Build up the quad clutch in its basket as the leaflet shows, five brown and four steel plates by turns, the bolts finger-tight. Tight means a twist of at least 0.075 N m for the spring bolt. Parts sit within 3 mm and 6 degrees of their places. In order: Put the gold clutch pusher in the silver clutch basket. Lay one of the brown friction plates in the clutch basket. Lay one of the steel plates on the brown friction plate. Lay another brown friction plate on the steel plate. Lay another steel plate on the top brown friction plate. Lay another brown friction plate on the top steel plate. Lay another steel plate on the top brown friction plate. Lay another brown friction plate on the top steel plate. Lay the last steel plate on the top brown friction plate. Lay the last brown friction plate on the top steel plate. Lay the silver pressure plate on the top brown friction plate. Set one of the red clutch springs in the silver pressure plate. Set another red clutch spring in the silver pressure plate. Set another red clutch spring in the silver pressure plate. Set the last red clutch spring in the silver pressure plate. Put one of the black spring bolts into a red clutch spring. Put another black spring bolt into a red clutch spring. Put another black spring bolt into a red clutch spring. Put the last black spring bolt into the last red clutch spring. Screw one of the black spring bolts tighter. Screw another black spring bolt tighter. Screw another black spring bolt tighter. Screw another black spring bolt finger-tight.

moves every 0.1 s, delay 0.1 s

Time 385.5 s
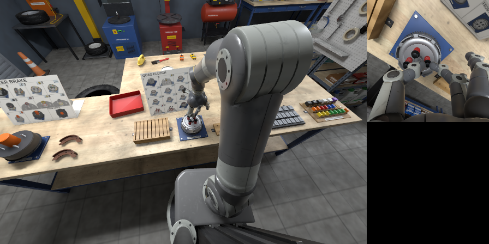C555 R519653376500600500581500559008t500483676i530595676m500514677r470595676e527526296

R499501501501550500500
R499501500500550500500
R499501501500550501500
R500501501500551500500
R500501500500551500500
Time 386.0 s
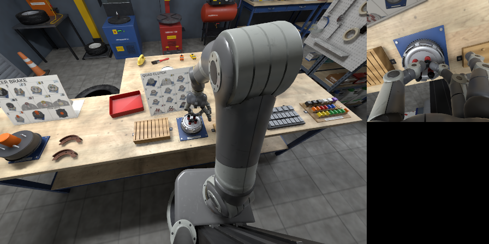C555 R519653375500600500594500467008t500483676i530595676m500514678r470595676e523527295

R500501500500550500500
R500501500500550500500
R500501500500546500500
R500501500500537500500
R500501500500524500500t500505498m500493497
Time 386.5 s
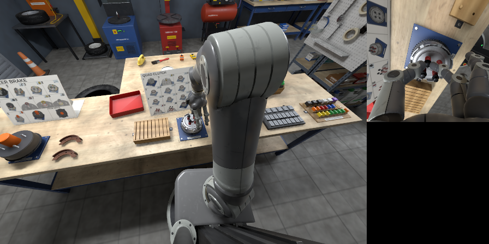C555 R518653375500600500531500405008t500483676i530595676m500514678r470595676e520527295

R500501500500511500500t500501500m500499500
Rt500499500m500501500
Rt500497500m500502500
Rt500497500m500503500
hold
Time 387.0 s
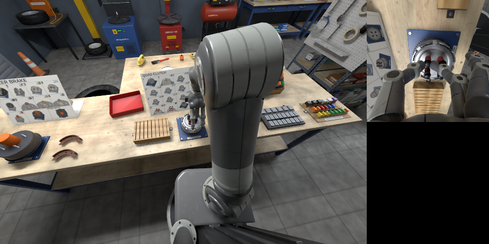C555 R518653375500600500515500401011t500481676i530595676m500515678r470595676e519527295

hold
Rm500504501
R500497500
R500491500m500505501
R500487499501495500500
R500487499500484500500t500499500i500514493m500501500r500514492
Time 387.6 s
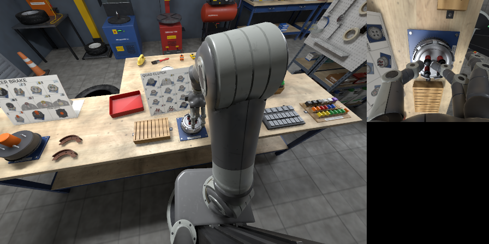C555 R518650375500600501519501402017t500479676i530595676m500520678r470595676e521526293

R499491497500470500500i500520489r500517491
R497496497500458500500i500522486r500516490
R497499495500450500500i500515489r500514490
R496500494500448500500i500510492r500513490
R495500493500448500500i500506495r500509493
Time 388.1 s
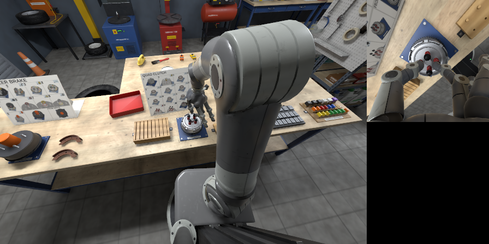C555 R517648373500600500584500445018t500479676i530621660m500520678r470619661e525525290

R494499492500448500500i500504497r500505496
R494500491500448500500
R494500491500448500500r500502499
R494500492500447500500
R494500492500448500500
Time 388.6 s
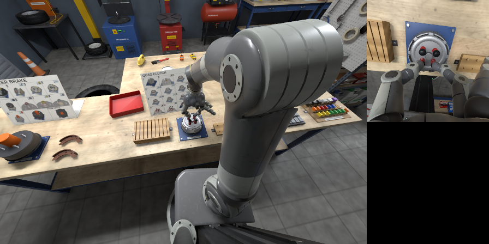C555 R514648369500600501591500542018t500479676i530625657m500520678r470625657e528524287

R494500492500448500500
R495499494500449500500
R496499495500450500500
R497500496499450500500
R498500497499450500500
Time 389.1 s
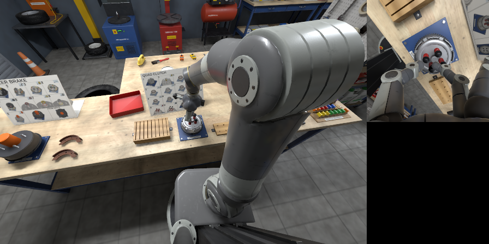C555 R511648365500600501525499597018t500479676i530625657m500520678r470625657e530523285

R499500499500451500500
R499500499500452500500
R500500499500452500500
R500500500500452500500
R500500500500453500500
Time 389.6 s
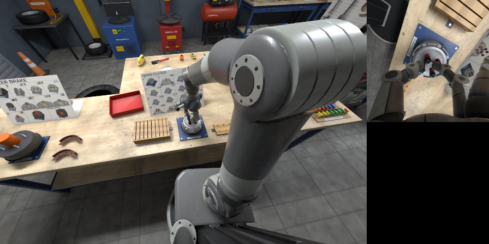C555 R511648365500600500429500571018t500479676i530625657m500520678r470625657e531523285

R499500500500453500500
R500500500501452500500
R500500499501452500500
R501500499500453500500
R500500500500453500500
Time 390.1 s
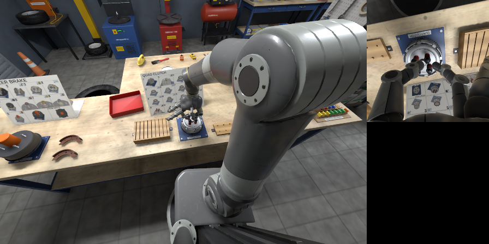C555 R510648364499600501400499496018t500479676i530625657m500520678r470625657e532523285

R500500500500452500500
R500500499500452499500
R501500499500453500500
R501500500500453500500
R500500500501459500500
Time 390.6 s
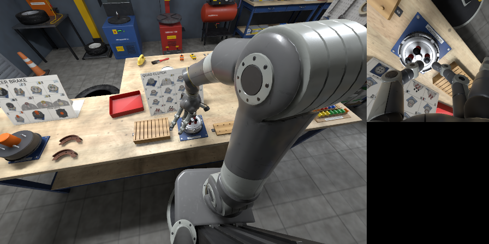C555 R511648364499600500450500413018t500479676i530625657m500520678r470625657e533523285

R500500500501467500500
R500500500500480500500
R500500500500493500500
R500500500500499500500
hold
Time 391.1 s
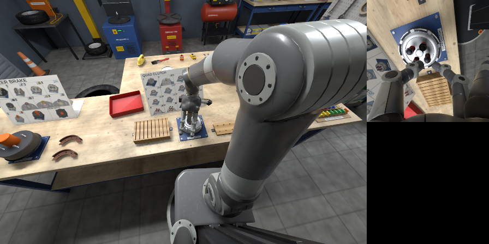C555 R510648364499600500482500402018t500479676i530625657m500520678r470625657e533523285

hold
R501505501500499500500e495501503
R500512501500496499500
R499514500500496499500
R501510500t500502500m500499500
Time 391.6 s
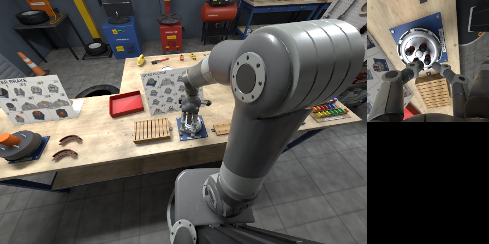C555 R510651364500600500485500401018t500479676i530625657m500520678r470625657e532523287

R501505500t500505500m500495500
Rt500505500
Rt500505500m500495500
Rt500499500m500495500
Rt500503498m500495498r500499501
Rt500507497i500496503m500490496r500496504
